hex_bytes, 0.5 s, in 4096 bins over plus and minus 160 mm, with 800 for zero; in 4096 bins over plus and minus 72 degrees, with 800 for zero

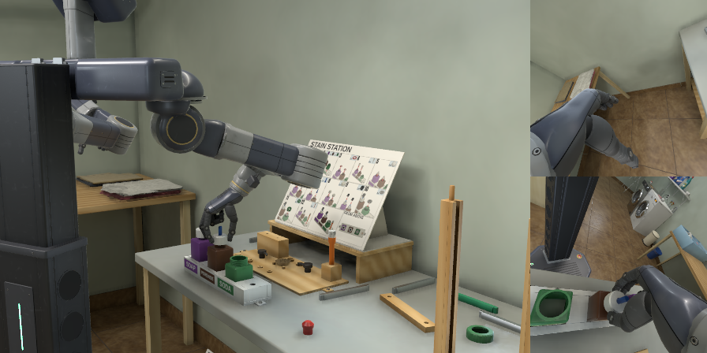R -127 436 1558, 0 100 0, -99 0 -13, 33, tips 14 21 124, 24 69 126, 6 69 125, -9 40 58, -21 40 53. L -577 235 1944, 0 100 0, -45 0 -89, 96, tips 15 12 123, 21 -106 124, 4 -106 125, -13 -107 122, -28 -104 102. Base. Camera 564, 0 17 99, 100 0 0

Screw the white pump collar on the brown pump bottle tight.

7FF8038137FA809DC2D028078337E77F87E57F37FF7F27F97F58147E87FB80C7F5800800800800800800000800800800800800800800800800800800800800800800800800800
